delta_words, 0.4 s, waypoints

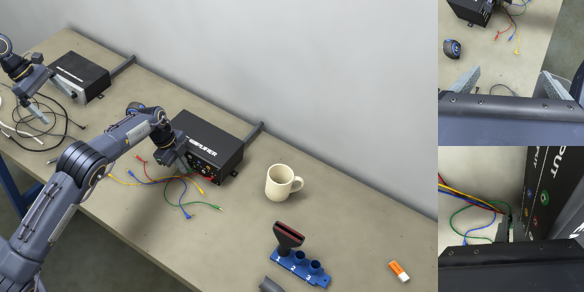R -68 1199 933, 41 91 -8, 51 -15 85, 6. L -439 996 992, 58 79 -20, -32 0 -95, 110. Camera 1233, 3 76 65, 100 -3 0

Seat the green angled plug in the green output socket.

R right 5 down 1 away 7 tipaway 1 ccw 1 close 6 L right 0
